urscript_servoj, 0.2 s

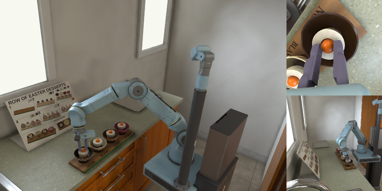R joints -42 42 12 78 -9 77 52, 397 482 94, -30 16 -94, 48 88 0, 20. Torso joints 511. Base. Camera -422 1034 884, 56 -71 -43, -76 -64 7
servoj([-0.7271, 0.7354, 0.2126, 1.3592, -0.1515, 1.3397, 0.9115])
rq_move(184)
set_torso([0.511])
set_base([0.000, 0.000, 0.0000])

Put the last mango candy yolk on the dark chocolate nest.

rq_move(166)
